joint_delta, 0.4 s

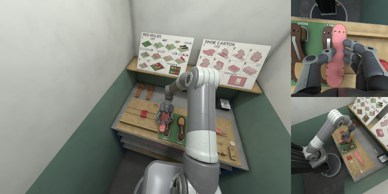R joints 0 52 10 94 -19 71 -95, 515 91 893, -45 8 -89, 13 99 2, 21, tips 0 -22 174, 30 18 176, 0 22 178, -30 24 177. Torso joints 841. Base. Camera 19 169 1710, 67 10 -73, 15 -99 0

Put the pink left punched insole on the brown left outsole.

R518492497519500481490485t500507498i500500500m500495499r500496499 B500500500
